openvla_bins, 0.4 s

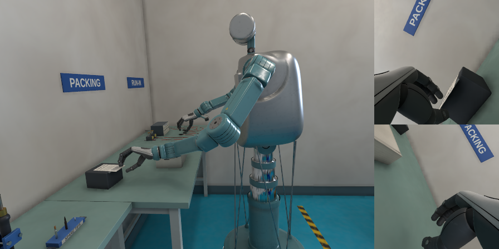R -25 35 1592, -33 86 40, -93 -20 -32, 35, tips 15 22 124, 21 72 125, 4 72 125. L -271 186 992, -68 73 -7, 74 67 -7, 22, tips 15 -29 124, 21 -65 125, 4 -66 125. Base. Camera 421, -6 -98 -17

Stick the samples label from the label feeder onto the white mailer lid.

128 128 128 128 128 128 93 128 128 128 128 128 128 128 128 128 109 129 134 128 128 128 59 128 128 128 128 128 128 128 128 128 128 128 128
